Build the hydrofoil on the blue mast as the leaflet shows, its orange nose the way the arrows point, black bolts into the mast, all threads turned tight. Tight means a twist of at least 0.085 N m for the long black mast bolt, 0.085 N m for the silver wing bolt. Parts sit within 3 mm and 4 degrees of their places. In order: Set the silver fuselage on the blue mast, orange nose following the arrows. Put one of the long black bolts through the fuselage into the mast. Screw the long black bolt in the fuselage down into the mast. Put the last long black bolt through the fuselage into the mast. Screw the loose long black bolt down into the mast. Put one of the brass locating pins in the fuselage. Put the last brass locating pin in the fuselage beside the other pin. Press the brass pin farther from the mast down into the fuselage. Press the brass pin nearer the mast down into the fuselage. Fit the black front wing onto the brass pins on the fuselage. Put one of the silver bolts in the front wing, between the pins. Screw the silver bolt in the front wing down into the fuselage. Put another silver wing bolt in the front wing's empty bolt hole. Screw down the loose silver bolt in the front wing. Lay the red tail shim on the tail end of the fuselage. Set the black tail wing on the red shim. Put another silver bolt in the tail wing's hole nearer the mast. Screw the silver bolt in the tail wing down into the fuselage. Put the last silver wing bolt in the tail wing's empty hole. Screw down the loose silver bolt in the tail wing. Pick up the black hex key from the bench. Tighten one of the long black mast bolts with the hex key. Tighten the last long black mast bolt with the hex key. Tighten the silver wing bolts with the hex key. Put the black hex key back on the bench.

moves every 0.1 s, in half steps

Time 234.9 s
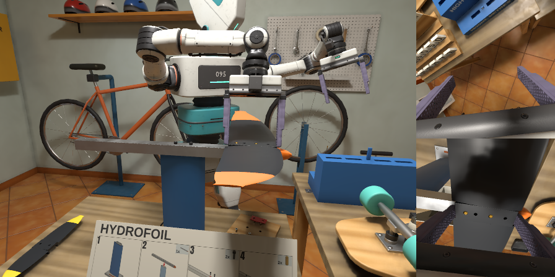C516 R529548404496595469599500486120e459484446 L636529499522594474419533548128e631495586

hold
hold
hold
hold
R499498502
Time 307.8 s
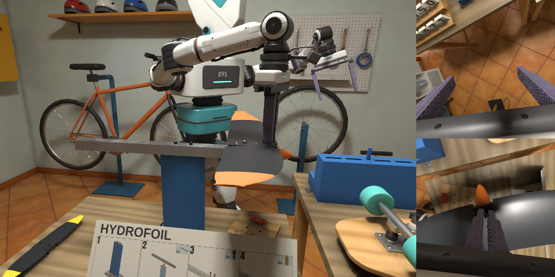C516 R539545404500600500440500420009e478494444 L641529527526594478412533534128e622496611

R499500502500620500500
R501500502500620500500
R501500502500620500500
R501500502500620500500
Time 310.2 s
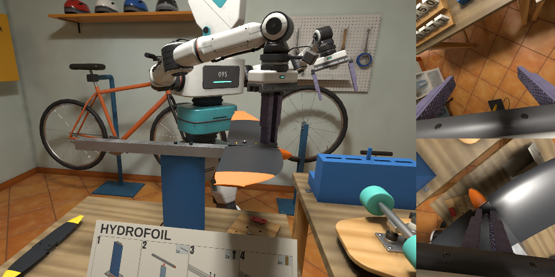C516 R539545404500600500427500431016e478494444 L641529527526594478412533534128e622496611

R500500500500380500500
R500500500500380500500
R500500500500380500500
R500500500502380501500
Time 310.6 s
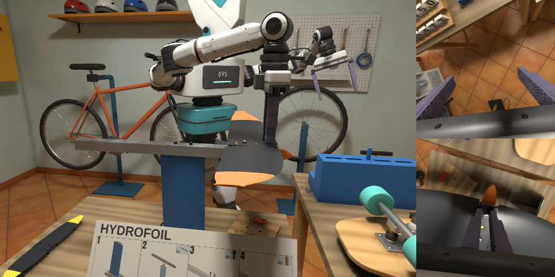C516 R539545404500600500509500400016e477495444 L641529527526594478412533534128e622496611

R500500500502380501500
R500500500500380500500
R500500500500380500500
R500500500500382500500
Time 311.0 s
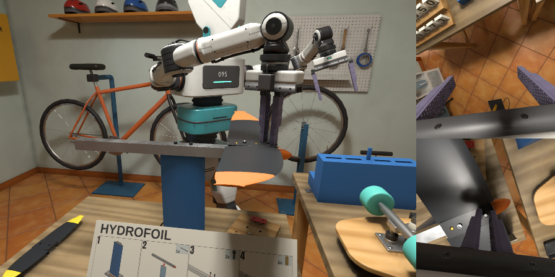C516 R539546404500600500583500445016e478495444 L641529527526594478412533534128e622496611

R500500500500382500500
R501500498500380500500
R500500500500380500484
R500500500500380500500
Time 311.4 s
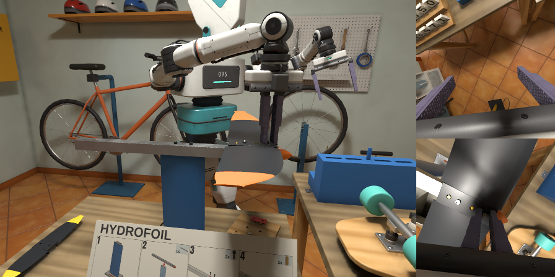C516 R539546404500600500595500530016e477495443 L641529527526594478412533534128e622496611

R500500500500388500500
R500500500500430500500
R502500501500474500500
hold
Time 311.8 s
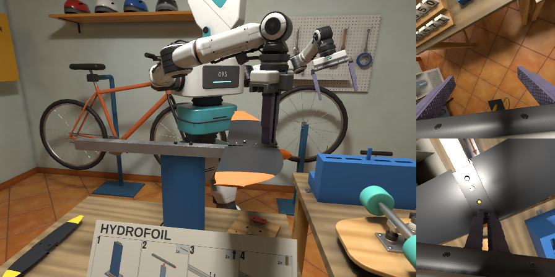C516 R539545404500600500566500575009e477495443 L641529527526594478412533534128e622496611

hold
hold
hold
R502500501500550500500
R502500501500600500500
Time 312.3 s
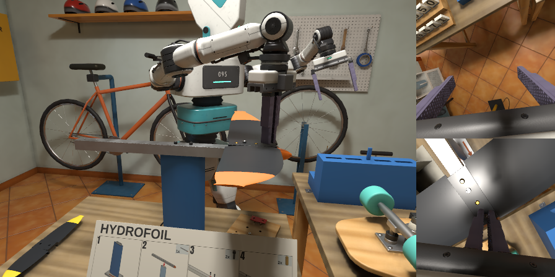C516 R539545404500600500583500556009e478495444 L641529527526594478412533534128e622496611

R502500501500618500500
R502500501500620500500
R502500501500620500500e497494503
R502500501501620498500
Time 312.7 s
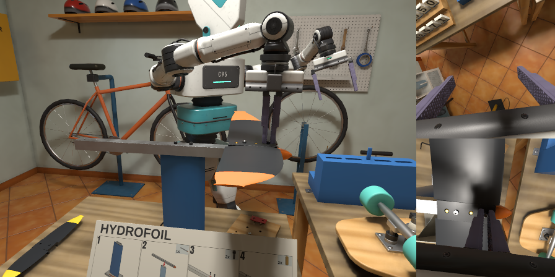C516 R539546404499600500596501470009e478495444 L641529527526594478412533534128e622496611

R500500500500620500500
R500500500500620500500
R500500500500620500500
R499500502500620500500
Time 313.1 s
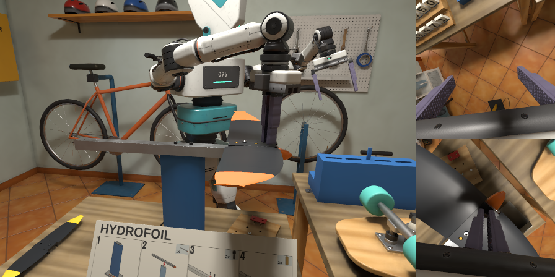C516 R539546404500600500536500407009e478494444 L641529527526594478412533534128e622496611

R499500502500620500500
R499500502500620500500
R499500502500620500500
R499500502500620500500
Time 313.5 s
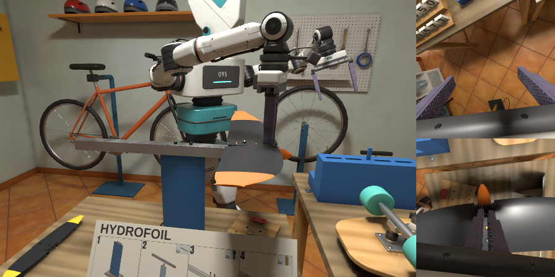C516 R539546404500600500450500414009e478494444 L641529527526594478412533534128e622496611

R499500502500620500500
R499500502500620500500
R499500502500620500500
R501500502500618500500
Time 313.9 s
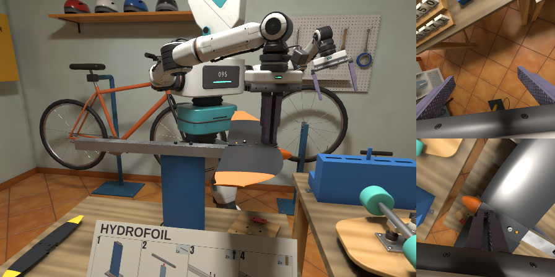C516 R539546403500600500401500486009e477494444 L641529527526594478412533534128e622496611

R501500502502618501500
R501500502502620501500
R501500502500620500500e498492501
R501500502500620500500
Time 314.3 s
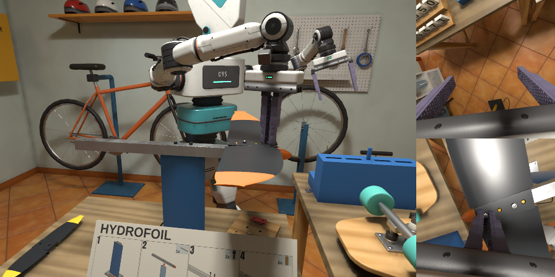C516 R539546404500600500427500568009e477493444 L641529527526594478412533534128e622495611

R501500502500620500500
R501500502500620500510
R501500502500620500507
R501500502500604500500
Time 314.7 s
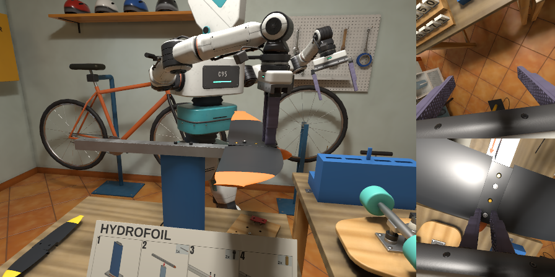C516 R539546404500600500506500600019e477493444 L641529527526594478412533534128e621495611

R500502500500520500500
R500500500500430500500
R498500499500388500500
R500500500500380500500
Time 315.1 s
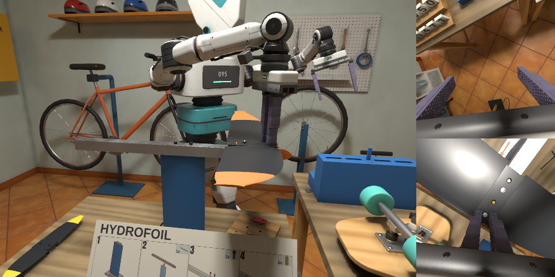C516 R539546404500600500459500591016e477493444 L641529527526594478412533534128e621495611

R500500500502380501500
R500500500502380501500
R501500498500380500500
R500500500501380498500
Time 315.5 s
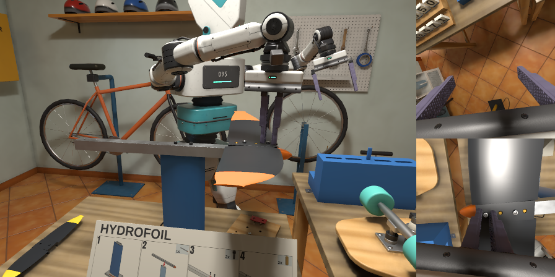C516 R539546404499600500403499525016e478493444 L641529527526594478412533534128e622495611

R500500500501380498500
R500500500500380500500
R500500500500380500500
R500500500500380500500
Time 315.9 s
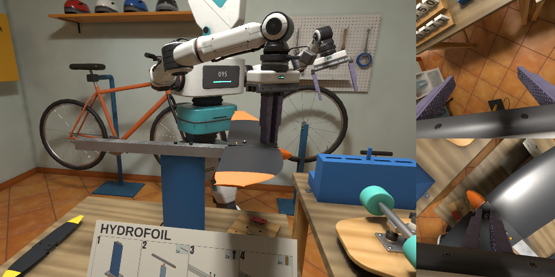C516 R539546404500600500420500440016e478494444 L641529527526594478412533534128e621495611

R500500500500380500500
R500500500500380500500
R500500500500380500500
R500500500500380500500
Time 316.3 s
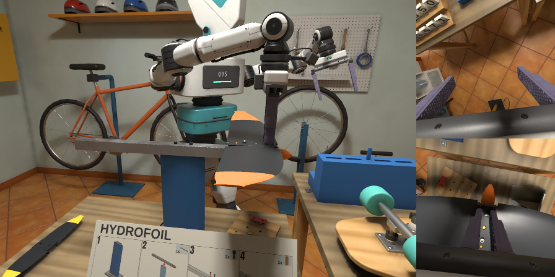C516 R539546404500600500497500400016e478494444 L641529527526594478412533534128e621495611

R500500500500380500500
R500500500502380501500
R500500500502380501500
R500500500500380500484
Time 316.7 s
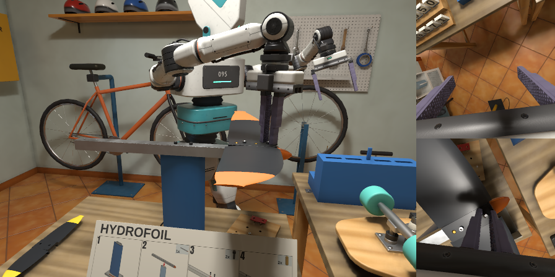C516 R539546404499600500577500436016e478495444 L641529527526594478412533534128e621495611

R500500500501380498500
R500500500500388500500
R500500500500430500500
R501500498500474500500
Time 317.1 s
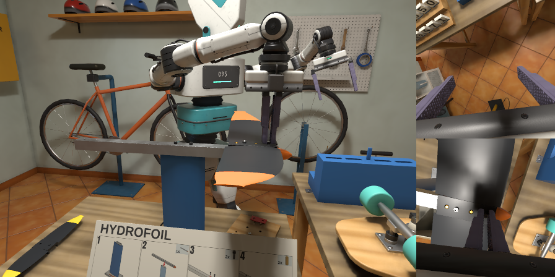C516 R539546404500600500600500495009e477495443 L641529527526594478412533534128e621495611

hold
hold
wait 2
R501500498500552500500
R501500498500602500500
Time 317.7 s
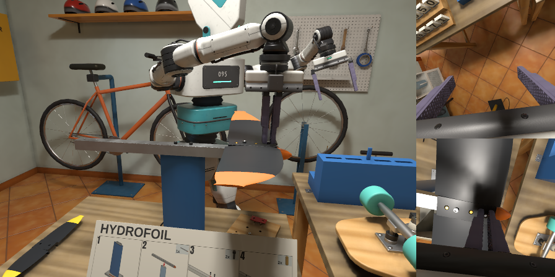C516 R539546404500600500598500481009e478495444 L641529527526594478412533534128e621495611

R500500500500620500500
R500500500500618500500
R500500500499618502500
R500500500499620502500
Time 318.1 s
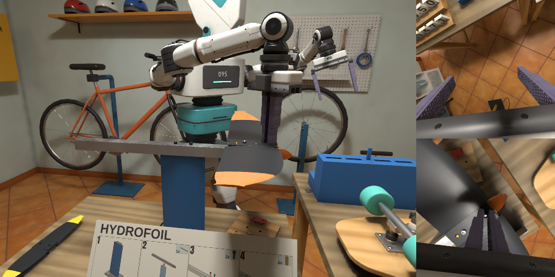C516 R539546404500600500547500412009e478495444 L641529527526594478412533534128e622495611

R498500499500620500500
R498500501500620500500
R498500501500620500500e496490501
R499500502500620500500
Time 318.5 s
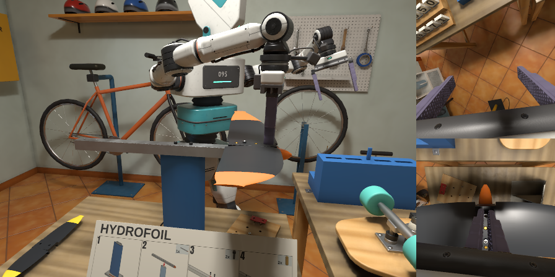C516 R539546404500600500460500408009e477494444 L641529527526594478412533534128e622496611

R499500504499620502500
R499500504502620501500
R499500504502620501500
R499500504500620500500
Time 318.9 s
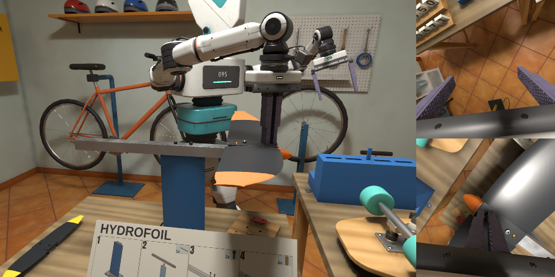C516 R539546403500600500403500474009e477493444 L641529527526594478412533534128e621496611

R501500504500620500500
R501500504502620501500
R501500504502620501500
R501500504502620501500
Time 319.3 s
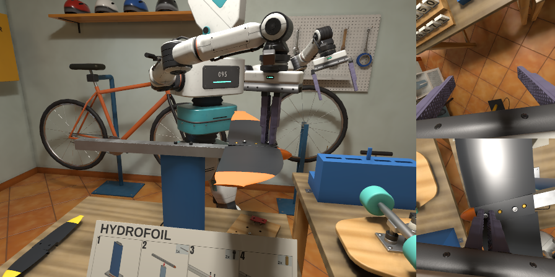C516 R539546404500600500420500560009e477493444 L641529527526594478412533534128e622496611

R501500502500620500500
R500500500500620500500
R500500500500620500500
R499500502500614500500
